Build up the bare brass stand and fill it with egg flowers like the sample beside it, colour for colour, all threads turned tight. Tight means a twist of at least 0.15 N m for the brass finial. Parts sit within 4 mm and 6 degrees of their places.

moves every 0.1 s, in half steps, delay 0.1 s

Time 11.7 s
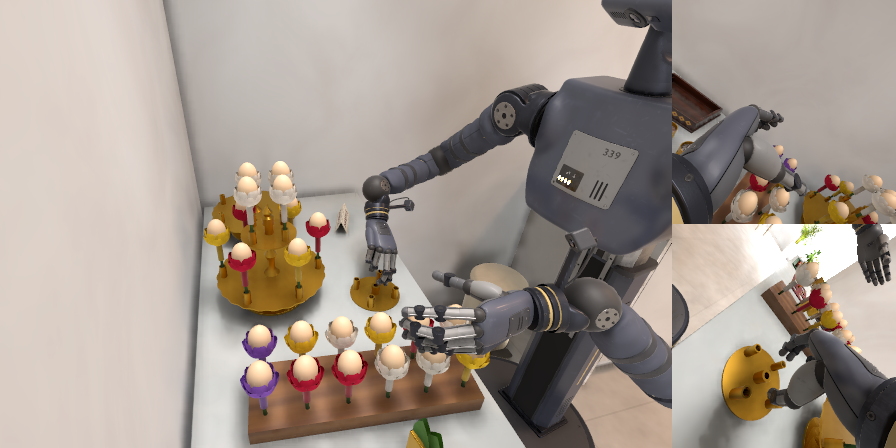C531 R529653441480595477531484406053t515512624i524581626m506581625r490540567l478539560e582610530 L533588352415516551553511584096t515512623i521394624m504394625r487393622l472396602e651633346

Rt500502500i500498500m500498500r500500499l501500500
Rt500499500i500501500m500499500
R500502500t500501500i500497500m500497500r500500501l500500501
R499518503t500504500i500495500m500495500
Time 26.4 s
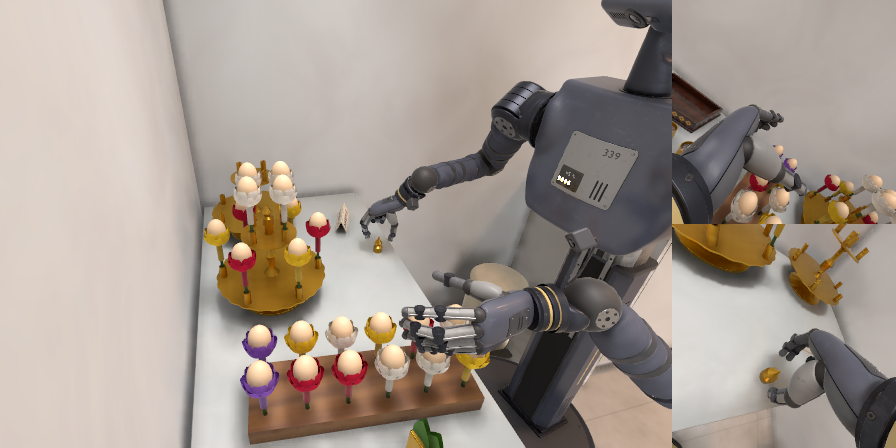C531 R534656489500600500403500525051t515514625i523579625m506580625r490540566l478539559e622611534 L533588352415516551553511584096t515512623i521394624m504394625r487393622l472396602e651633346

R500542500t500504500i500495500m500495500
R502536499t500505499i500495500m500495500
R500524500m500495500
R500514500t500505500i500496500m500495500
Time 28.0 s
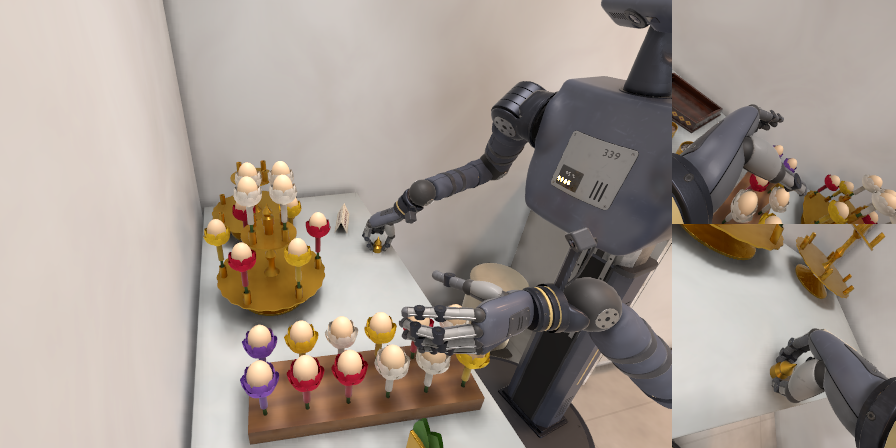C531 R534665489500600500403500525021t515529624i524565625m506564625r490540564l479539558e624613531 L533588352415516551553511584096t515512623i521394624m504394625r487393622l472396602e651633346

R500496500t501510498i499495499m500494498l500500498 L503500498
R500480500r500500497l500500498 L512502486
R500460500l500500498e487486517 L527504470
R498442501500496500500r500501497l500501498e482478525 L542506454
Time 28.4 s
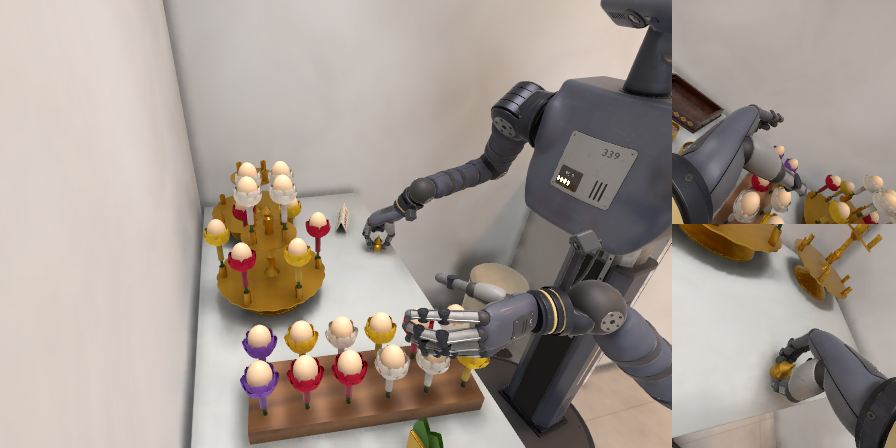C531 R534663490500600500403500525021t515528624i524565625m507564625r490540560l479540555e624613531 L535589350415516551553511584096t515512623i521394624m504394625r487393622l472396602e652633345

R494434506500492500500t501511497m499494498r500501497l500501498 L554508442
R482444517499484498500t501513496i499494498l500501498 L561510434
R469458530499478498500t502515496i499493498m499493497r500501498l500501498 L566510426
R459470541500472500500m500492497 L567510425
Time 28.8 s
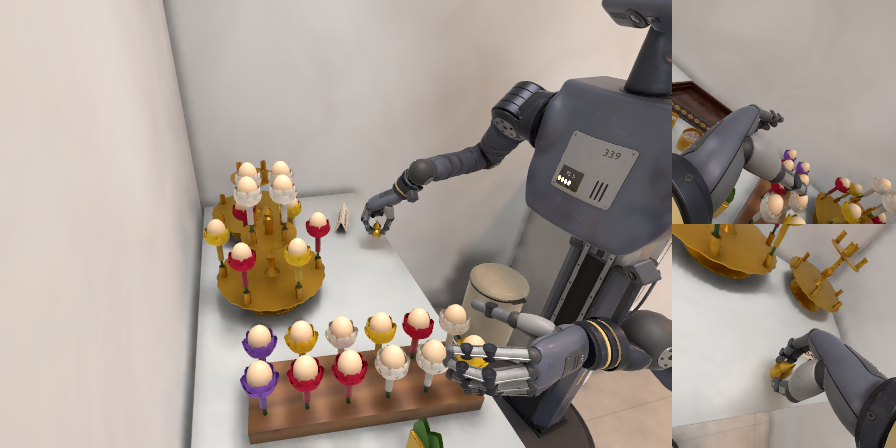C531 R531651492500600499401500516021t515529624i524565625m506564625r490541557l478541552e620607537 L547590337415516551553511584096t515512623i521394624m504394625r487393622l472396602e667628335

R453474546500466500500r500501499 L567510425
R452476549500464500500r500502499 L567510425
R453478546500466500500e481464523 L566512426
R451482547501466502500e484492505 L561512431
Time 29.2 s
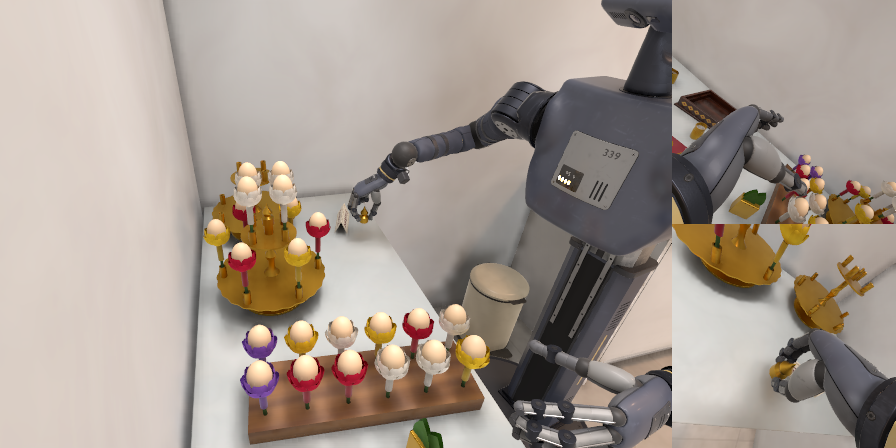C531 R523646501501600499400501495020t516529624i524565625m506563625r490542556l478542551e614594547 L559592323416516551553511584096t515512623i521394624m504394625r487393622l472396602e689613324

R451486547501464502500e476488507 L555508440
R451492547500466500500e467482510 L545506450
R453500546500472500500e467496503 L533506462
R457506542498478501500e467502499 L518504480
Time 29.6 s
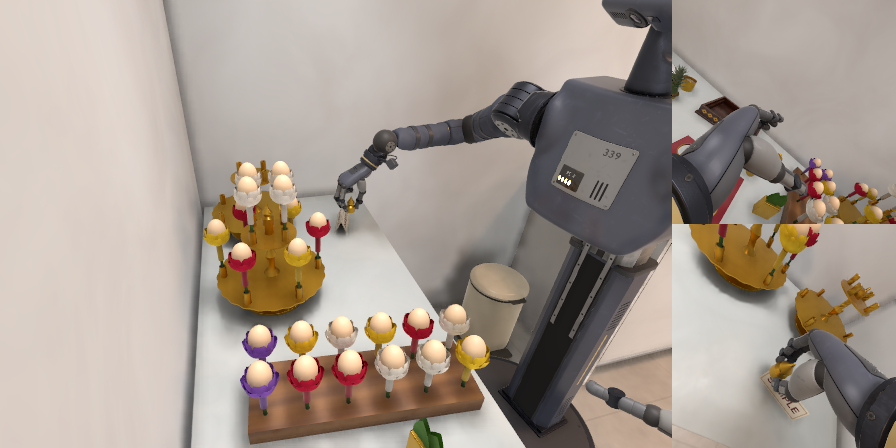C531 R511643512501600500406501467020t516529624i524564625m506563625r490543556l478542551e609590549 L572594308416516551553511584096t515512623i521394624m504394625r487393622l472396602e703592316

R467508534501482502500
R482506520501490502500
R494502506
hold
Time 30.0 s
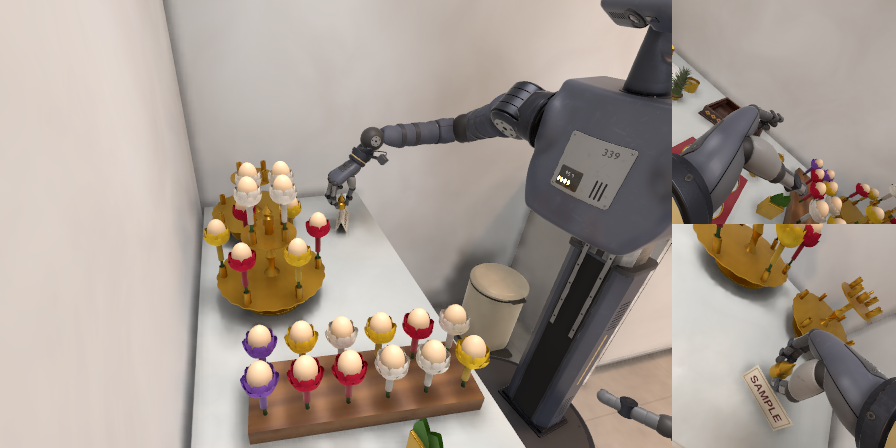C531 R505644519500600500409500458020t516529624i524564625m506563625r490543556l478542551e603590549 L574595307416516551553511584096t515512623i521394624m504394625r487393622l472396602e705587315

R502498499
hold
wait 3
R502500499
R502500499500498500500
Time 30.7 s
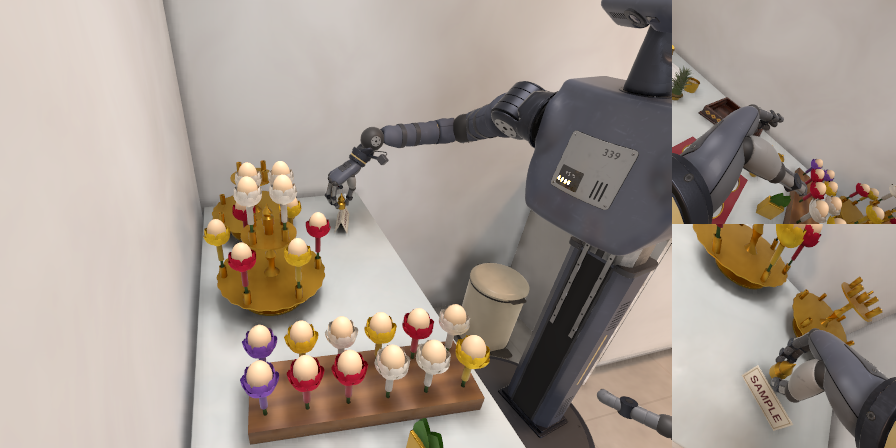C531 R505644518500600500409500458020t516529624i524564625m506563625r490543556l478542551e603590549 L574595307416516551553511584096t515512623i521394624m504394625r487393622l472396602e705587315

Rt500515496i499492498m500493498
hold
R500496500 L499496498
R500484500e498484501 L499486498e500486500
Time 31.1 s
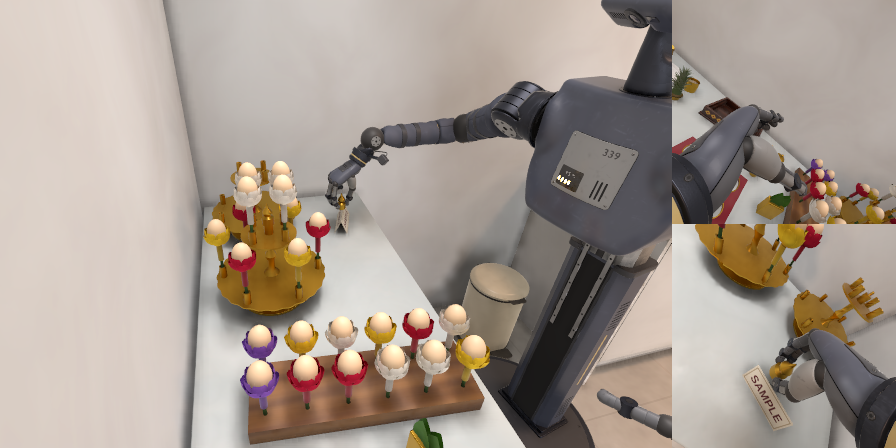C531 R505644518500600500410500457020t515529624i524564625m507564626r490543556l478542551e603590549 L574595307415516551553511584096t515512623i521394624m504394625r487393622l472396602e705587315

R500468500e498466501 L500470500e501470502
R500456500e498456501 L503456501e501458502
R501448502e500456500 L503448501e502454499
R500446500e500458500 L500448500e502454499
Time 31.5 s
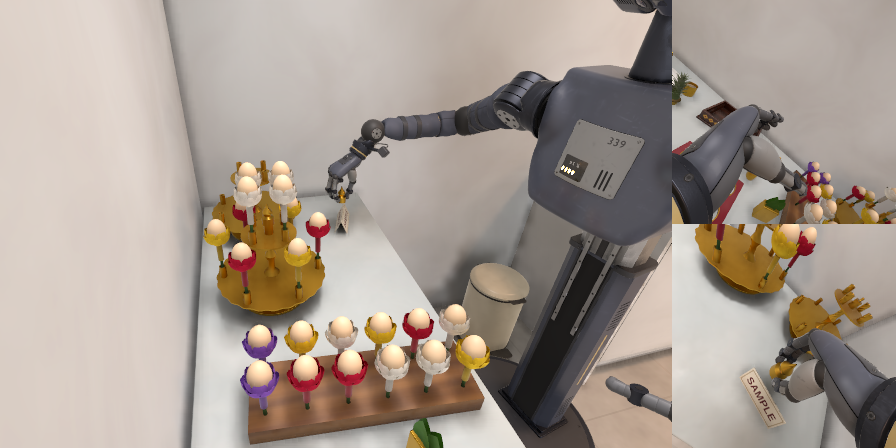C531 R505637518500600500410500457020t515529624i524564625m507564626r490543556l478542551e603584549 L574587307415516551553510584096t515512623i521394624m504394625r487393622l472396602e705581315

R500454500e500458500 L500456500e500458500
R500462500t503514496m499492497e500458500 L500462500e500460500
R500460500e500458500 L500462500e500460500
R500456500e500458500 L500458500e500458500
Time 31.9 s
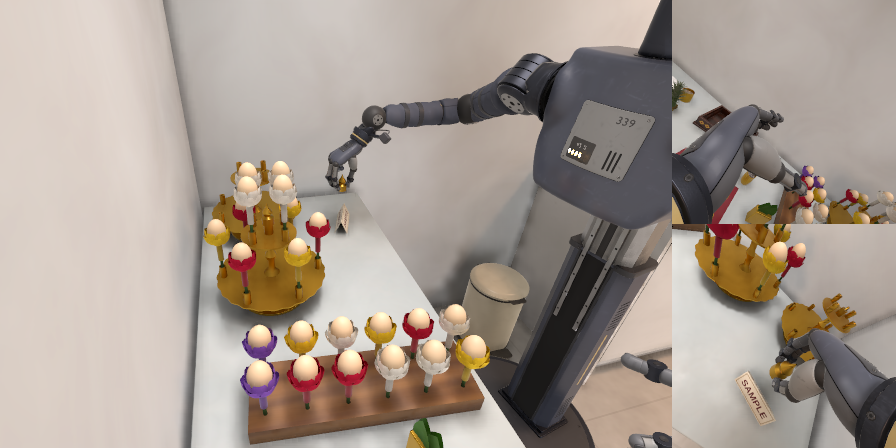C531 R505627518500600500410500457020t515529624i524564625m506563626r490543556l478542551e603575549 L574578307416516551553511584096t515512623i521394624m504394625r487393622l472396602e705572315

R500456500e500458500 L500456500e500458500
R502462499e500458500 L500460500e500458500
R502472499e499462498 L500472500e498462501
R500486500 L502488499
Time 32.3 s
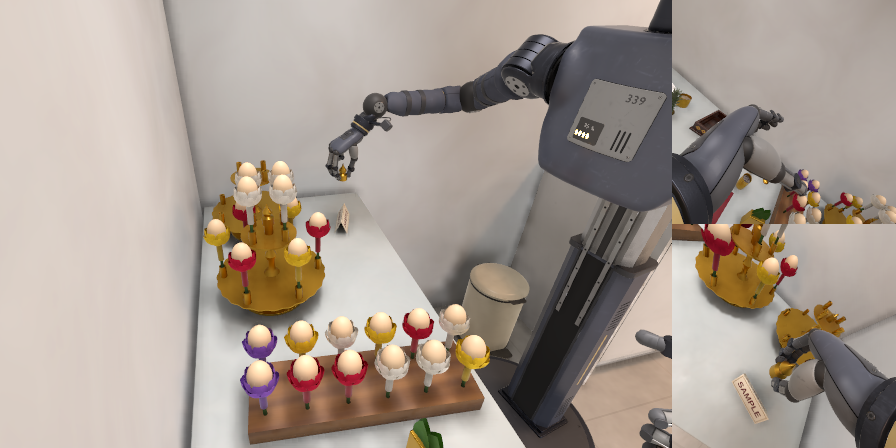C531 R505619518500600500410500457020t516529624i524564625m506563626r490543556l478542551e603566549 L574569307416516551553511584096t515512623i521394624m504394625r487393622l472396602e705563315

hold
hold
hold
hold
B503500499
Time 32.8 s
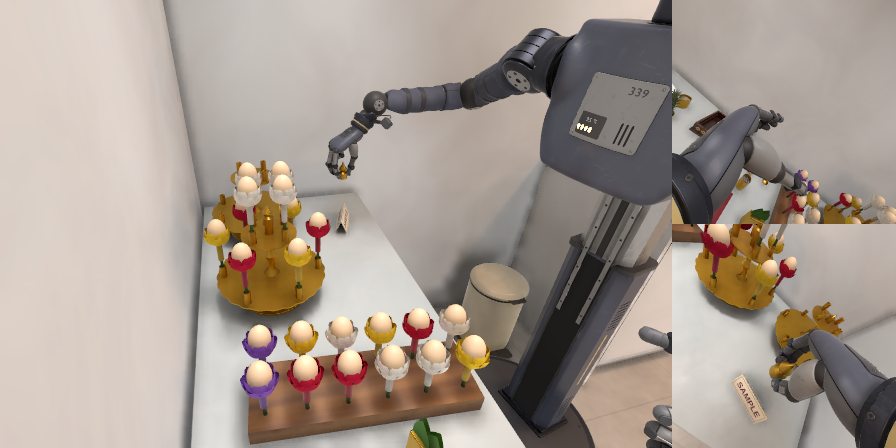C531 R505618518500600500410500457020t516529624i524564625m506563626r490543556l478542551e603563549 L574568307415516551553510584096t515512623i521394624m504394625r487393622l472396602e705560315

B512500495
B526500488
B539499481
B550499476
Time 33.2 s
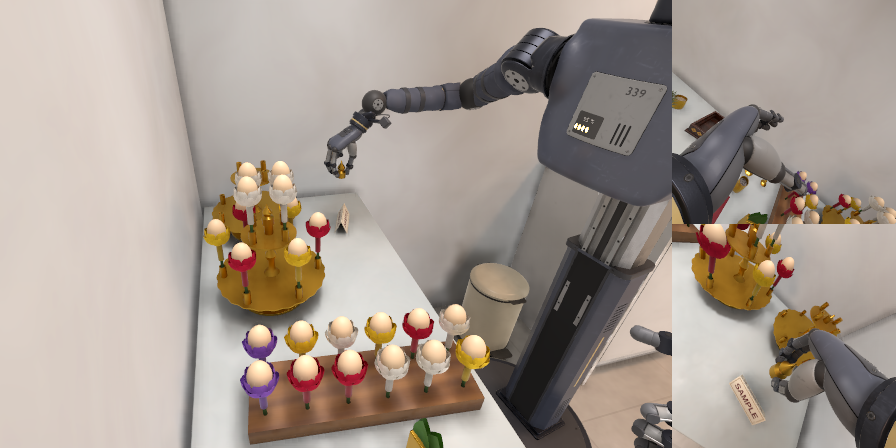C531 R504617519499600499409499458020t516529624i524564625m506563626r490543556l478542551e600563548 L571567306416515552554511584096t515512623i521394624m504394625r487393622l472396602e699560312

R493504500 L486504496 B557499474
B561499474
Rt500515496 B560498472
B556499474
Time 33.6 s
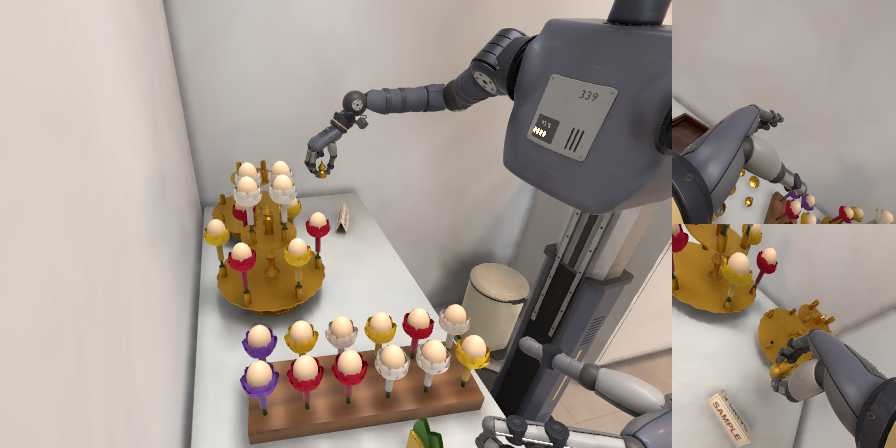C531 R487618520500600500406500465020t516529624i524564625m506563626r490543556l478542551e587563541 L536568302420516559560511579096t515512623i521394624m504394625r487393622l472396602e668561299

L504498502 B548499479
B538499484
R504496500 B524500488
L510496501 B510500496
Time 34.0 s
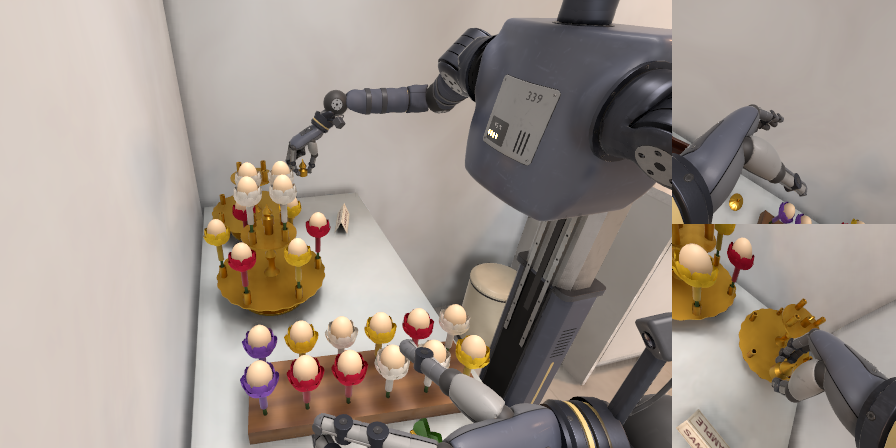C531 R473618522500600500404500472020t515529624i524564625m506563626r490543556l478542551e576563537 L507568302425516564566510575096t515512623i521394624m504394625r487393622l472396602e639560289

hold
hold
hold
hold
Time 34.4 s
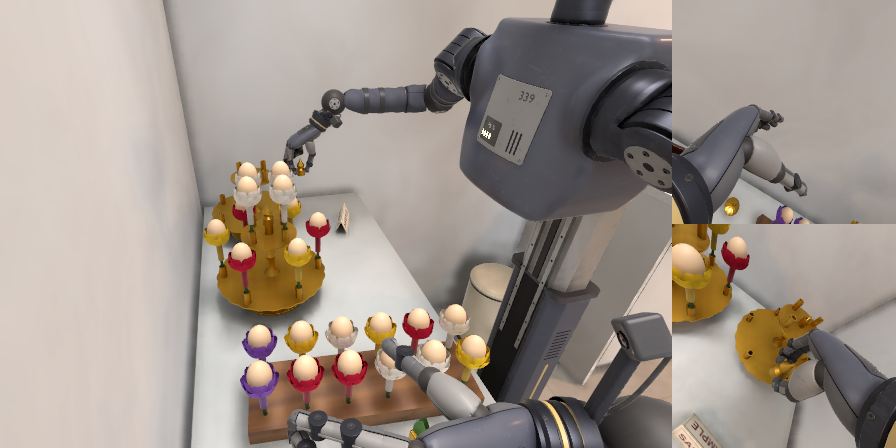C531 R473618522500600500404500472020t515529624i524564625m506563626r490543556l478542551e574563536 L505568302425516565566510574096t515512623i521394624m504394625r487393622l472396602e636560288

hold
hold
hold
hold
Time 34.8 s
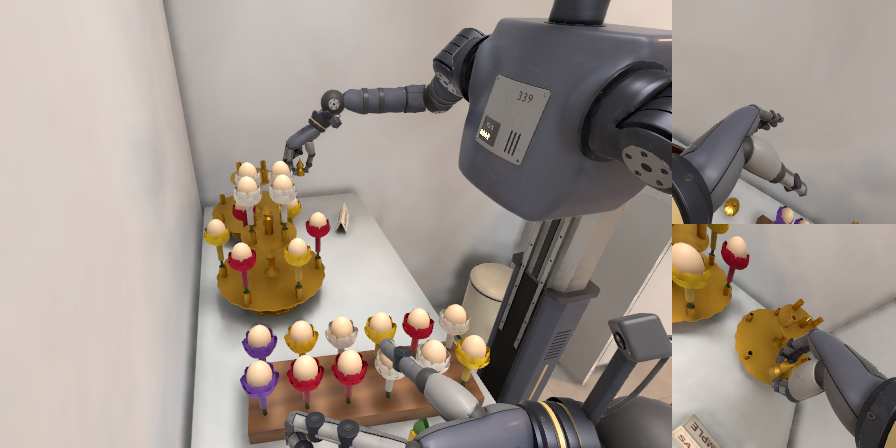C531 R472618522500600500404500473020t515529624i524564625m506563626r490543556l478542551e574563536 L504568302425516564566510574096t515512623i521394624m504394625r487393622l472396602e636560288

hold
R486492496500492500500t502514496i498492497
R474482495500484500500
R465476495500476500500
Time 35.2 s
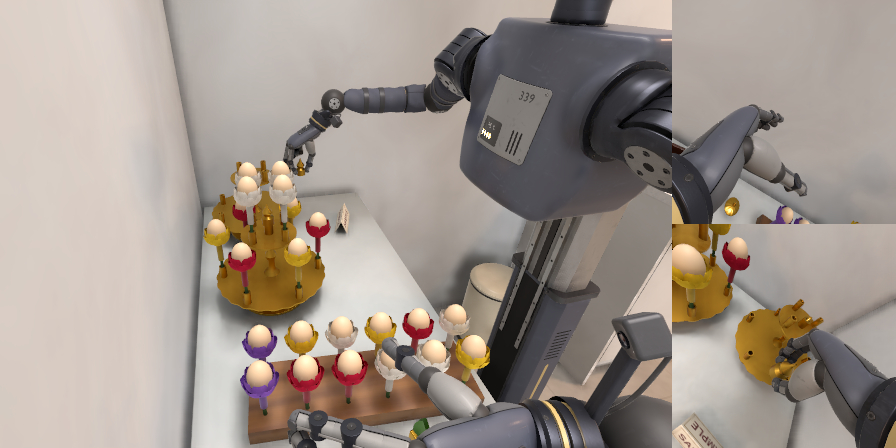C531 R472617522500600500404500470020t515529624i524564625m506563626r490543556l478542551e573563536 L505568302425516564566511574096t515512623i521394624m504394625r487393622l472396602e636560288

R462474495500470500500
R459472494500466500500
R461476493500462500500
R461478493500462500500
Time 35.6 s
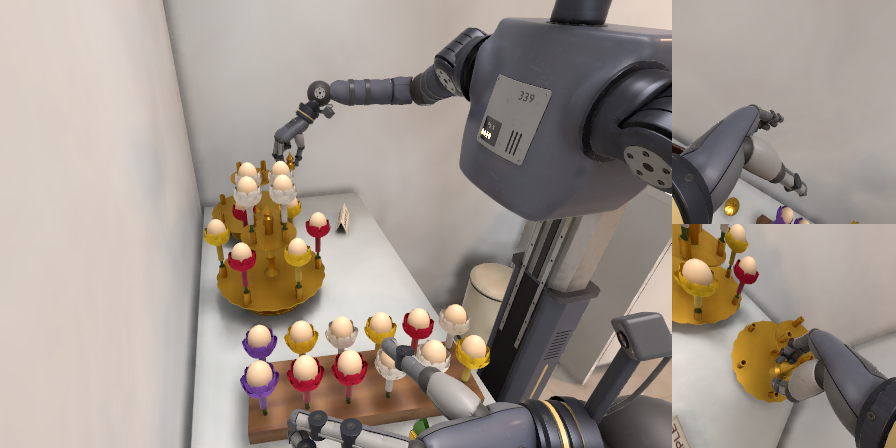C531 R464612521500600500413500451020t515528624i524564625m506563626r490543556l478542551e562558539 L505568302425516564566511574096t515512623i521394624m504394625r487393622l472396602e636560288

R462478495500462500500
R464480494500462500500
R465484493500462500500
R469486495500466500500
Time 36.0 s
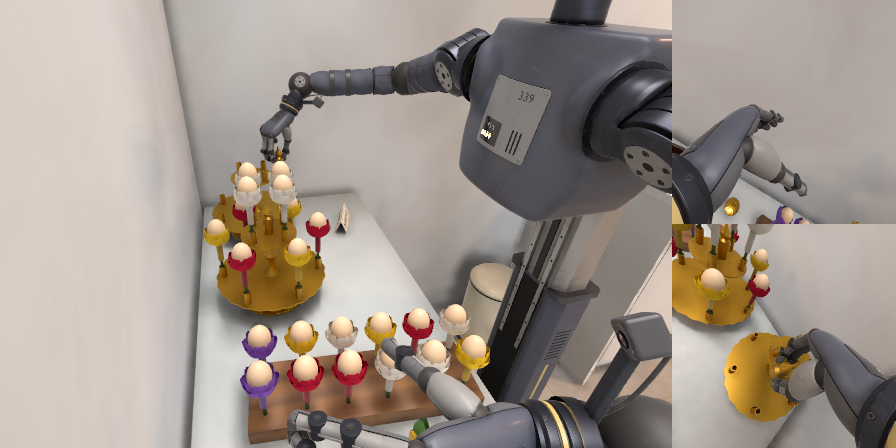C531 R455608519501600500431500428020t515528624i524564625m506563626r490543556l478542551e548551539 L505568302425516564566511574096t515512623i521394624m504394625r487393622l472396602e636560288

R472486500501472502500
R471488498499472503500
R468488493498468501500e439548459
R462488490500464500500
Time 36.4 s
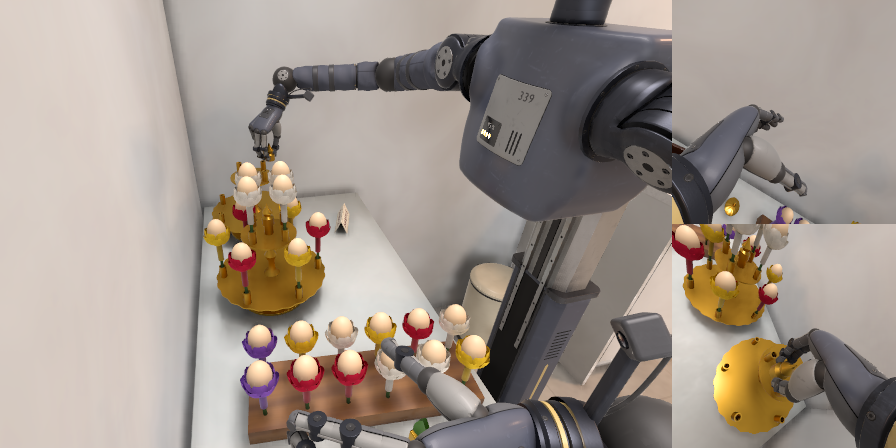C531 R449605519500600500449500414020t515528624i524564625m506563626r490543556l478542551e536551536 L505568302425516564566511574096t515512623i521394624m504394625r487393622l472396602e636560288

R457486490500462500500
R457486490501464502500
R462492490501468502500
R470500492503472501500
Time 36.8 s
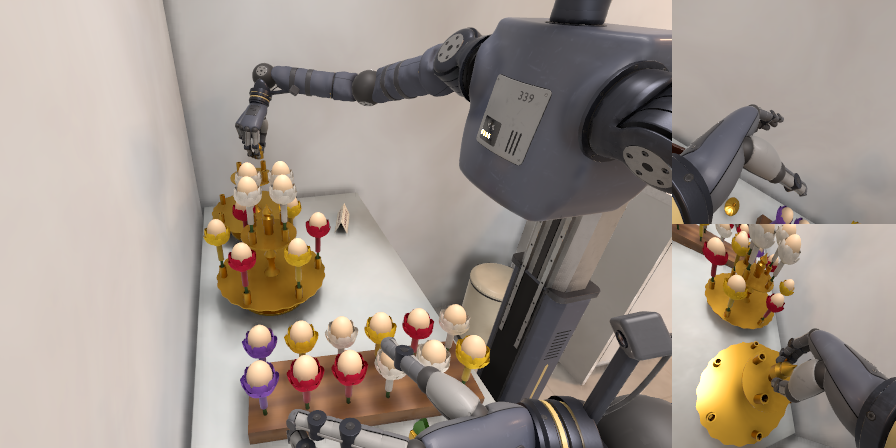C531 R441603517500600499474499403020t515528624i524564625m506563626r490543556l478542551e519557524 L505568302425516564566510574096t515512623i521394624m504394625r487393622l472396602e636560288

R481512495500478500500
R490518499500486500500
R496512500
R498502501501498502500
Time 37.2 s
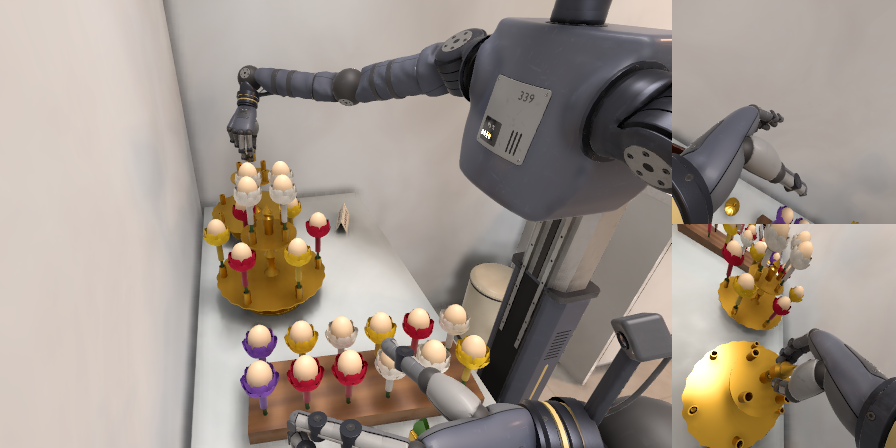C531 R436605516500600500491500400020t515528624i524564625m506563626r490543556l478542551e507554514 L505568302425516564566510574096t515512623i521394624m504394625r487393622l472396602e636560288

hold
R500498500500500500500
hold
R500500500
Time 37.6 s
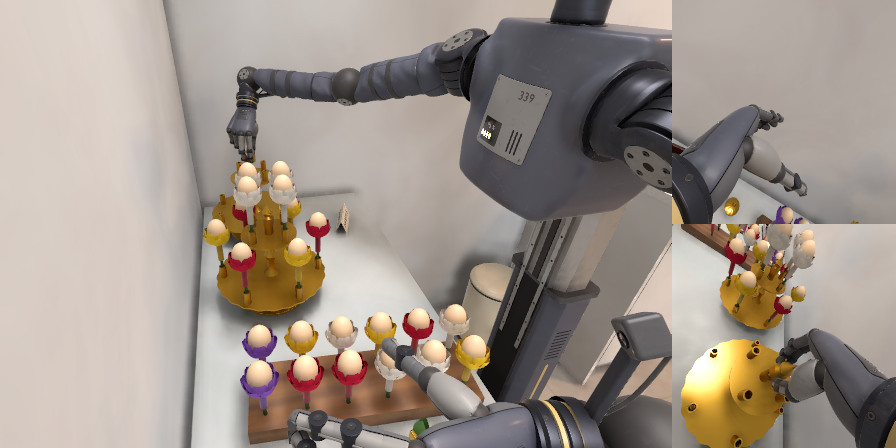C531 R436606516500600500492500400020t515528624i524564625m506563626r490543556l478542551e506554514 L505568302425516564566511574096t515512623i521394624m504394625r487393622l472396602e636560288

hold
R502504499
R502506499
R500508500
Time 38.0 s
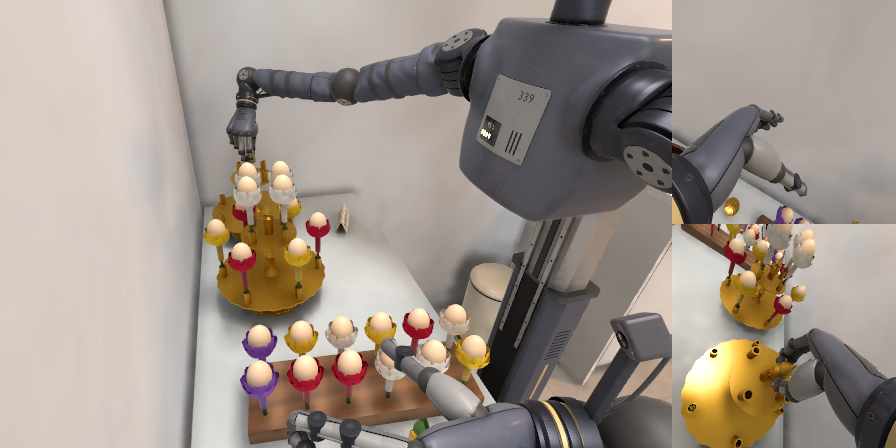C531 R436606516500600500492500400020t515528624i524564625m506563626r490543556l478542551e506554514 L505568302425516564566511574096t515512623i521394624m504394625r487393622l472396602e636560288

R499508498
R499506498502498499500
R500506500
R500506500500500500500
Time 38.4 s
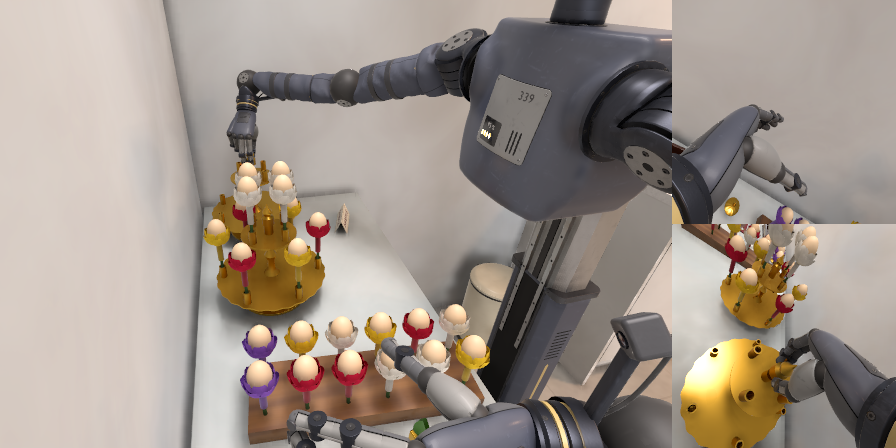C531 R436608516500600500492500400020t515528624i524564625m506563626r490543556l478542551e506554513 L505568302425516564566511574096t515512623i521394624m504394625r487393622l472396602e636560288

R500508500
R500508500
R500508500
R502508499
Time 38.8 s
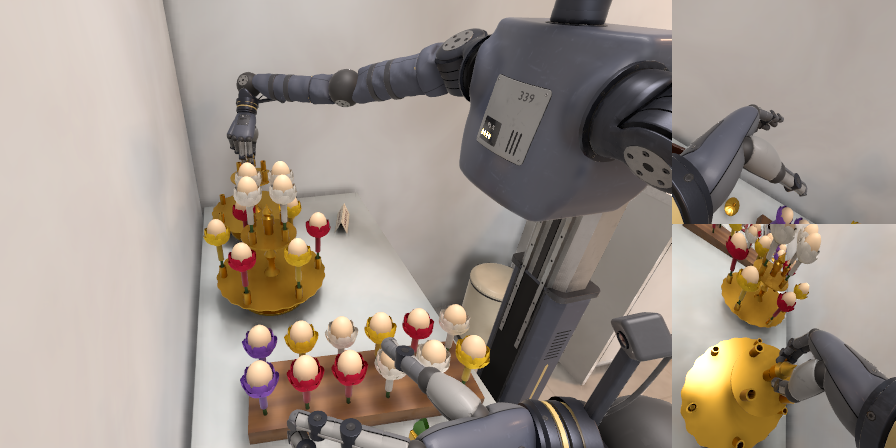C531 R436610516500600500492500400020t515528624i524564625m506563625r490543556l478542551e505554512 L505568302425516564566511574096t515512623i521394624m504394625r487393622l472396602e636560288

R502506499
hold
hold
R501504502499526498500
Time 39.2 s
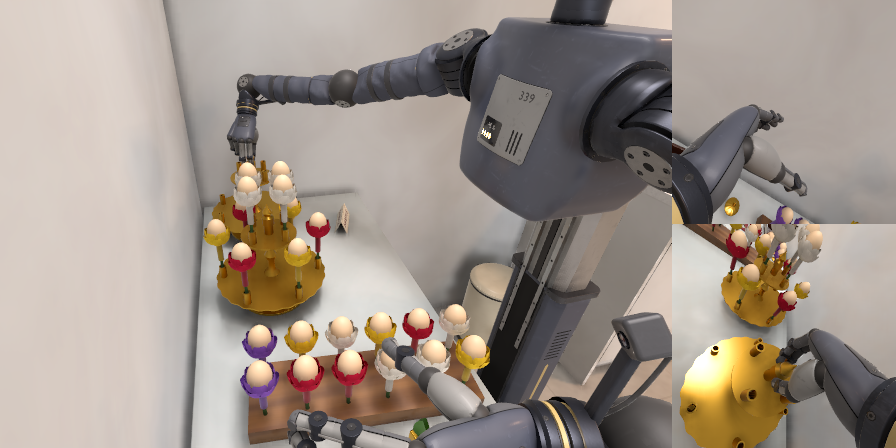C531 R436611516500600500492500400020t515528624i523563625m506562625r490543556l478542551e505554512 L505568302425516564566511574096t515512623i521394624m504394625r487393622l472396602e636560288

R501504502500556500500e577534564
R502504503500578500500t501515496i499494498m501495497
R502504503500588500500
R502504503500592500500
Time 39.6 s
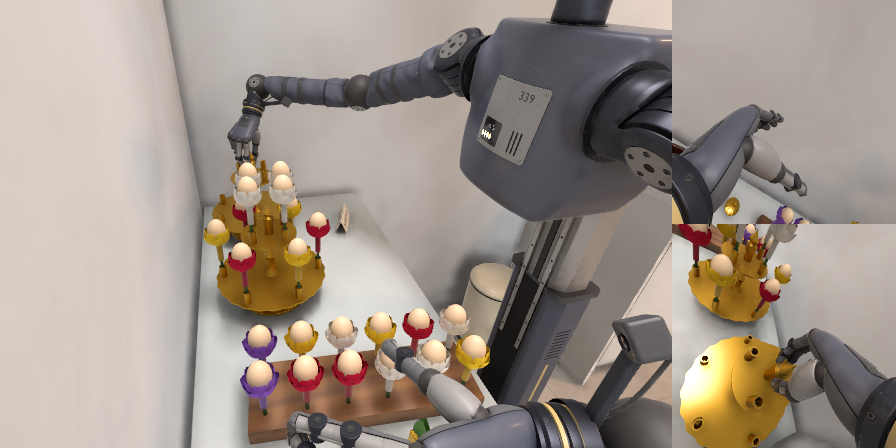C531 R436611516500600501459501409020t515528624i524564624m506563625r490543556l478542551e518559522 L505568302425516564566510574096t515512623i521394624m504394625r487393622l472396602e636560288

R503504501500592500500t501512497m500493498e577464559
R502504499498588501500
R501504497498580501500e540470528
R501504497498576501500e528510509
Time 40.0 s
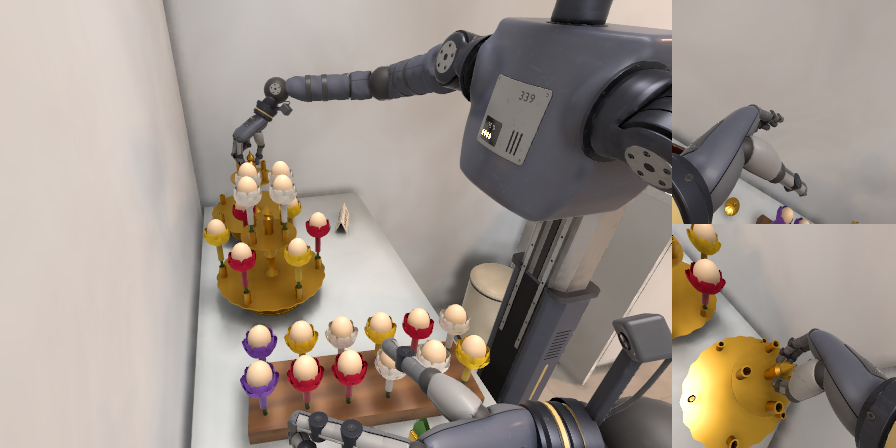C531 R436611516501600501411501454020t514529624i524564624m507564625r490543556l478542551e534553534 L505568302425516564566511574096t515512623i521394624m504394625r487393622l472396602e636560288

R501504497500580500500t503513497e522550490
R502504499500586500500e508562479
R500504500500594500500
R500504500500598500500
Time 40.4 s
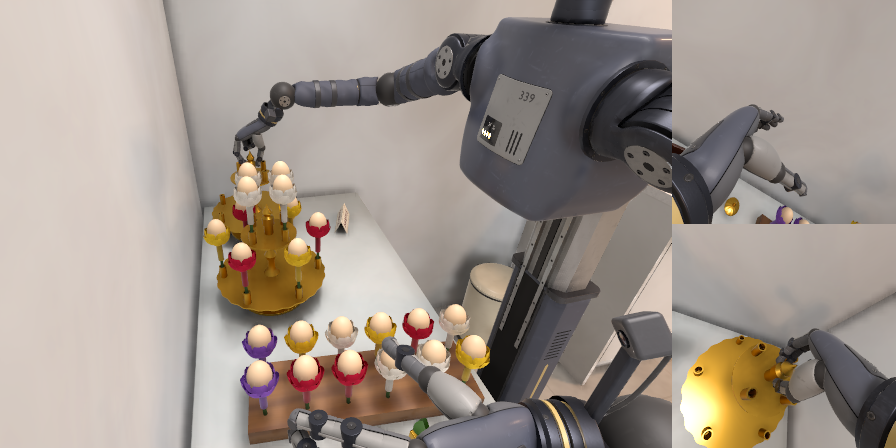C531 R436611516500600500401500511020t514529624i524564624m507564625r490543556l478542551e538560533 L505568302425516564566511574096t515512623i521394624m504394625r487393622l472396602e636560288

R500504500500600500500
R500504500502600499500t504513496m499493497
R500504500502590499500
R499502498502574499500
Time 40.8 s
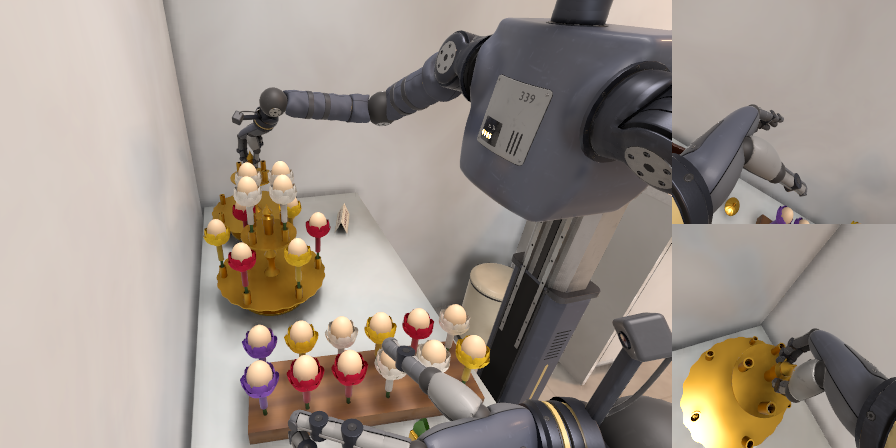C531 R436611516500600499433501574020t515528624i524564624m507563625r490543556l478542551e530572523 L505568302425516564566511574096t515512623i521394624m504394625r487393622l472396602e636560288

R499502498502546499500
hold
hold
R500502500500496500500t503512497i499495499m500495498
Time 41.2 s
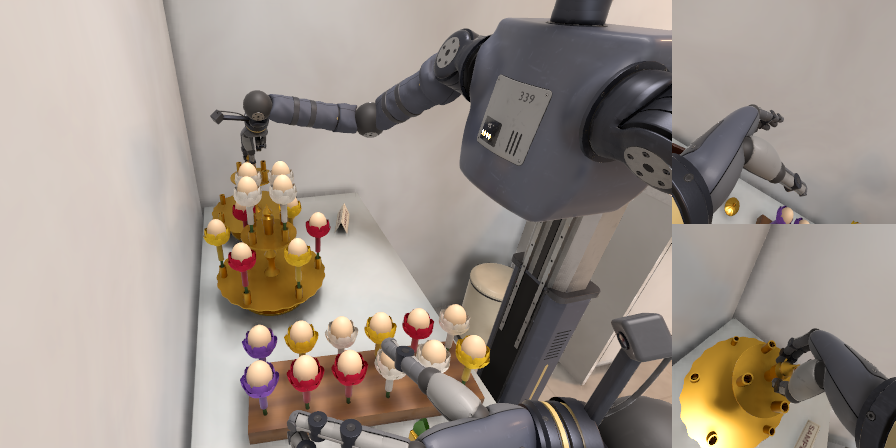C531 R436611516500600500463500593020t515528624i524564624m506563625r490543556l478542551e523576515 L505568302425516564566511574096t515512623i521394624m504394625r487393622l472396602e636560288

R500502500500492500500t501505499i500498499m500498499
R500502500500492500500t500499500i500501500m500501500
R498502501500488500500t499498500i500502500m500502500
R498502501500468500500t499497500i500502500m500503500
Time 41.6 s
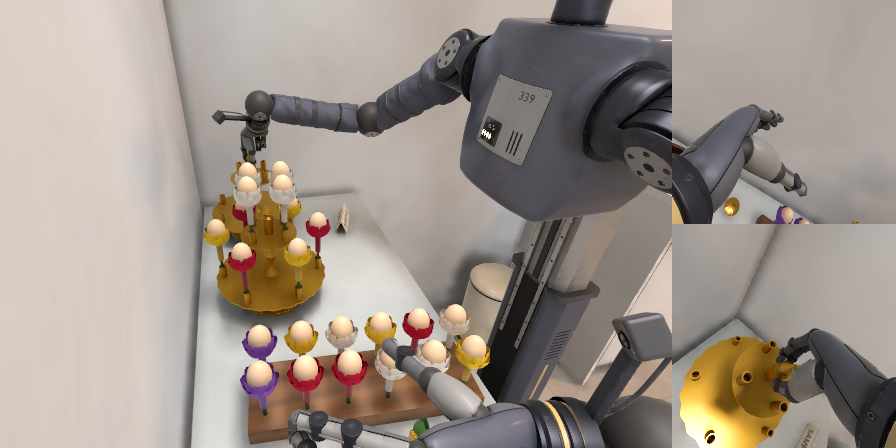C531 R436611516500600500459500591022t516528624i524565624m506564625r490543556l478542551e524575516 L505568302425516564566511574096t515512623i521394624m504394625r487393622l472396602e636560288

R498502501500446500500m500502500
R501500502498426501500t500499500i499500500
R503498501498412501500i500499500e553450562
R503498501500406500500i500501500m500502500r500499504l501498502
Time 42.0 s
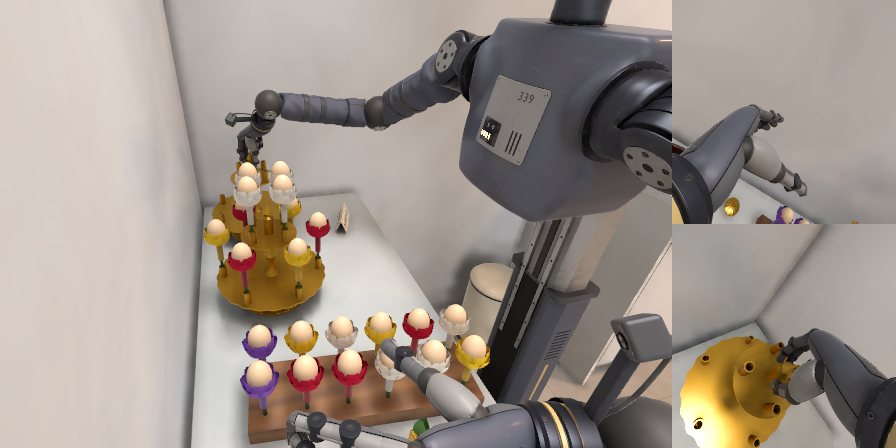C531 R436612516500600500429500570027t515525624i524567624m506566625r490543556l478542551e531572523 L505568302425516564566510574096t515512623i521394624m504394625r487393622l472396602e636560288

R500498500500406500500l501497503
R498500501498412501500m500502500r500499503
R497498499498418501500r500500502l500500502
R498498501498422501500i500501501r500500503l500500502
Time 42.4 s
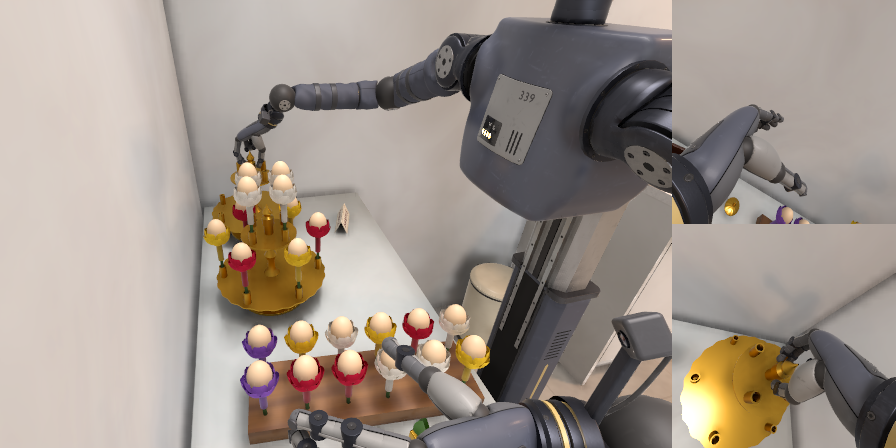C531 R436612516501600500400501509028t515525624i524568624m506568625r490542559l479539554e538560533 L505568302425516564566511574096t515512623i521394624m504394625r487393622l472396602e636560288

R499498503498424501500l500501504
R499500503500422500500l500500503
R500502500500416500500r499500502l500500503
R499500498500410500500
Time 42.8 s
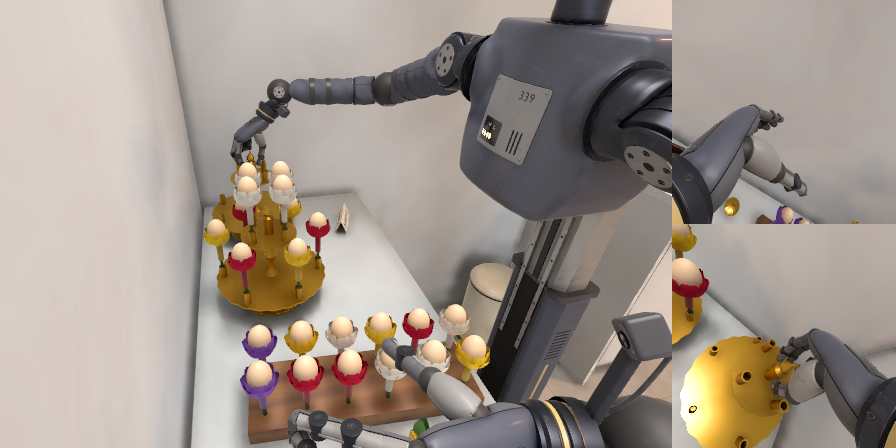C531 R436611517501600500411501454029t515525624i524569625m506569625r490542562l478539557e534559532 L505568302425516564566511574096t515512623i521394624m504394625r487393622l472396602e636560288

R499500498500408500500r500500502
R499500498500408500500l501500501
R501500497500418500500r500499501
R500498500500430500500r500499501
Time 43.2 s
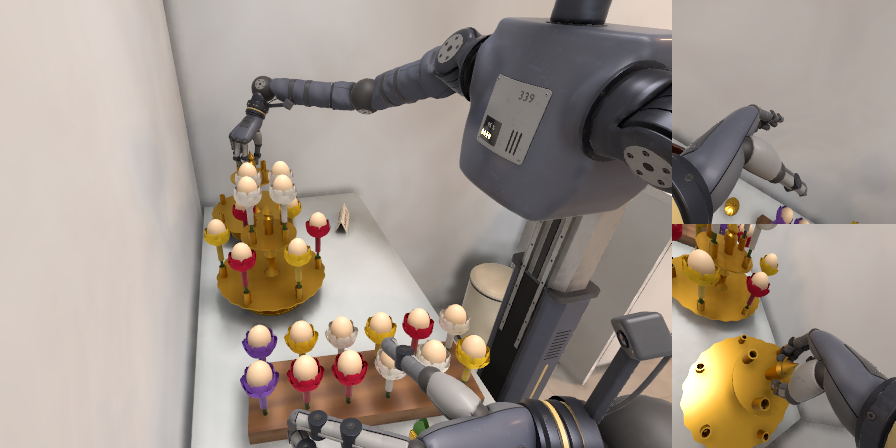C531 R436612517501600500452500412029t515525624i524569625m506569625r490542564l478539559e517561521 L505568302425516564566511574096t515512623i521394624m504394625r487393622l472396602e636560288

R501498502500456500500
Rr500499501
hold
R502500503503500501500
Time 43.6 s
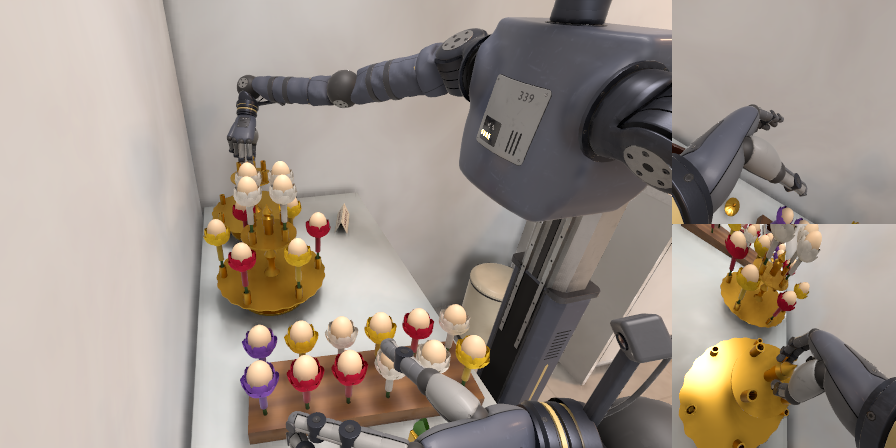C531 R436611516500600499492499400029t515525624i524569625m506569625r490541565l479539559e504554511 L505568302425516564566510574096t515512623i521394624m504394625r487393622l472396602e636560288

R501500502
hold
Rt500502500i500497500m500498500
Rt500504500i500495500m500496500
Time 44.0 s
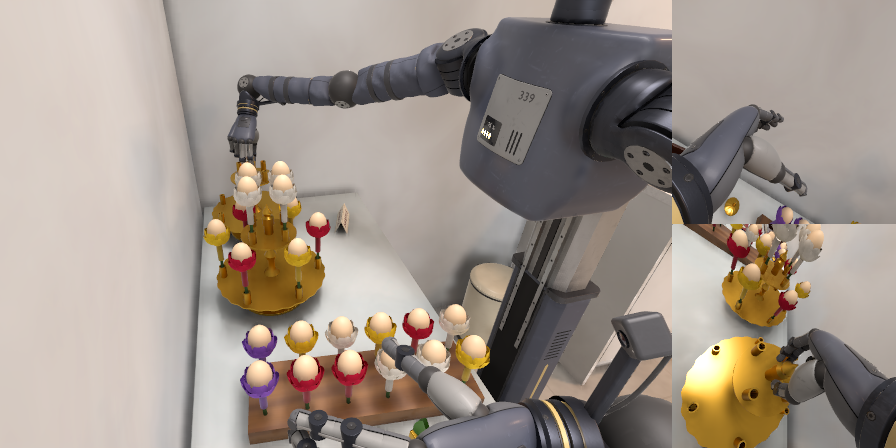C531 R436611516500600500492500400029t515525624i524569625m506569625r490540566l479539559e505555511 L505568302425516564566511574096t515512623i521394624m504394625r487393622l472396602e636560288

Ri500495500
Rt500504500i500495500m500496500
Rt500501500i500498500m501500500
Rt501506499i499496499m500498499r500500499l500500499
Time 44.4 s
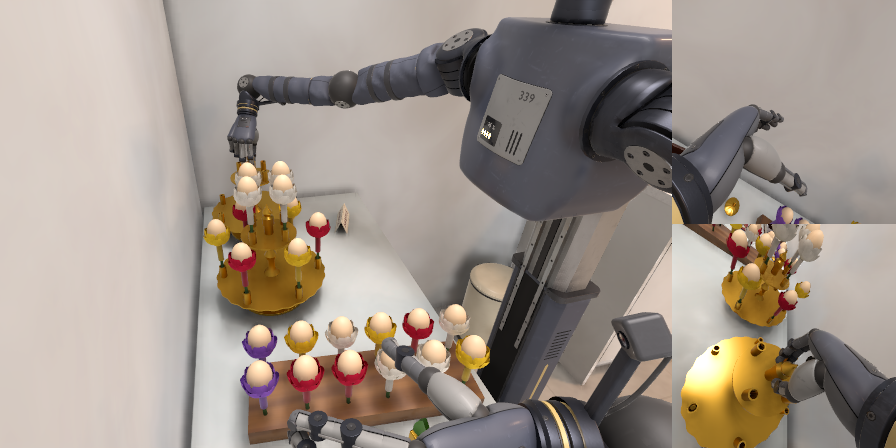C531 R436611516500600500492500400023t515527624i524565626m506566625r490540566l479539559e505555511 L505568302425516564566511574096t515512623i521394624m504394625r487393622l472396602e636560288

Rt501511497i499494498m500495498r500500497l500500497
Rt501514496i499493498m500494498
R500500500500502500500t501511497i499494498m500495498r500500497
R500502500500522500500t501512497i499493498m500494498r500500497l501501498
R500502500500548500500i499492498l501501498e565530555
